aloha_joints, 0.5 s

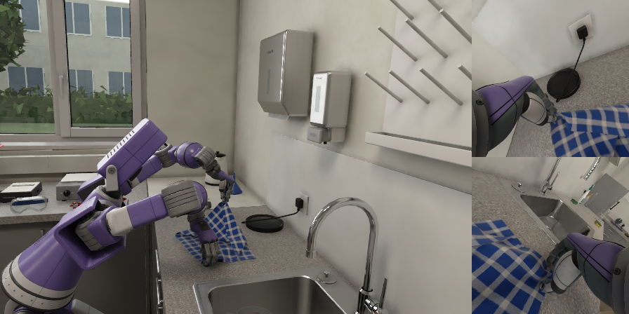R joints 155 32 -117 123 91 -103 151, 448 -164 938, 1 -2 -100, 37 -93 3, 41, tips 15 16 124, 21 72 125, 4 73 125, -12 73 121. L joints 152 29 -97 96 79 -95 88, 576 99 1068, 0 0 -100, -91 -42 0, 0, tips 14 -38 125, 20 -51 126, 4 -51 125, -12 -47 122. Torso joints 323. Camera 220 -1231 1524, 28 94 -19, 96 -28 4
[2.659, 0.512, -1.684, 1.674, 1.373, -1.653, 1.529, 0.00, 0.014, -0.038, 0.125, 0.020, -0.051, 0.126, 0.004, -0.051, 0.125, -0.012, -0.047, 0.122, 2.710, 0.550, -2.034, 2.152, 1.580, -1.797, 2.643, 0.43, 0.015, 0.016, 0.124, 0.021, 0.072, 0.125, 0.004, 0.073, 0.125, -0.012, 0.073, 0.121, 0.323]

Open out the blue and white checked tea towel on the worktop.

[2.658, 0.511, -1.685, 1.674, 1.373, -1.653, 1.529, 0.00, 0.017, -0.063, 0.115, 0.019, -0.036, 0.120, 0.005, -0.045, 0.122, -0.012, -0.048, 0.122, 2.787, 0.529, -1.947, 2.105, 1.701, -1.852, 2.595, 0.38, 0.015, 0.021, 0.125, 0.021, 0.072, 0.125, 0.005, 0.072, 0.126, -0.012, 0.073, 0.121, 0.323]
